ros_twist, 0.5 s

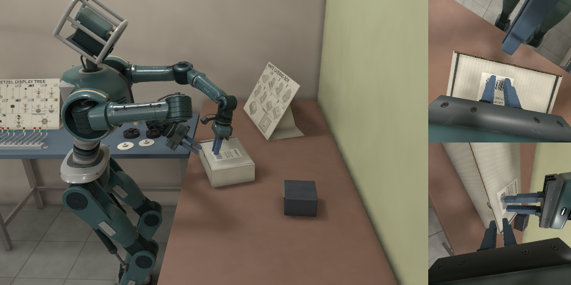R 402 -60 124, 78 -16 -61, 62 13 77, 14. L 476 -46 106, -26 -6 -96, -19 98 -1, 18. Base. Camera 438 -1432 872, 2 88 -47, 100 -5 -4

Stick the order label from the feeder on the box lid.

right_twist: {linear: {x: 0.024, y: -0.057, z: 0.052}, angular: {x: -0.01, y: 0.02, z: 0.00}}
right_gripper: {position: 0.059}
left_twist: {linear: {x: -0.016, y: 0.072, z: 0.094}, angular: {x: 0.01, y: -0.06, z: 0.00}}
left_gripper: {position: 0.060}
cmd_vel: {linear: {x: 0.000, y: 0.000}, angular: {z: 0.000}}
